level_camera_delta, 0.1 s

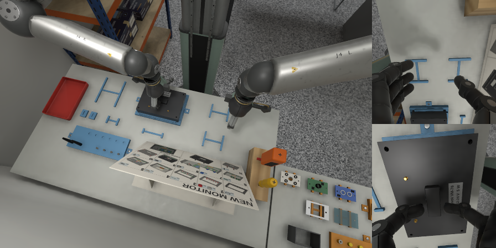R -126 724 388, 4 100 1, 27 -2 96, 28, tips 0 -24 129, 23 103 129, 0 22 130, -23 103 129. L 171 660 276, 1 100 1, -37 1 -93, 69, tips 0 44 145, 23 -43 147, 0 -43 147, -23 -43 147. Base. Camera 789, -2 94 35, 100 2 0

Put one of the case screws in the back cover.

R499500498500500500498t500502500i500500500m500499500r500500500 L500500500500500500501t500500500 B500500500
